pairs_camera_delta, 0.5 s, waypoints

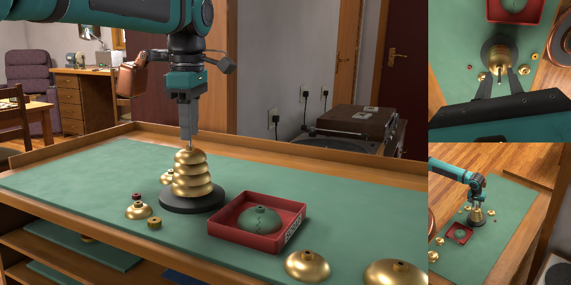R -49 -22 725, 1 96 28, -26 28 -93, 32. Camera 341, -1 -96 -28

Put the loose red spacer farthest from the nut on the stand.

position x=+8 y=-48 z=+51 rotation rx=-0.1 ry=+0.0 rz=+0.0
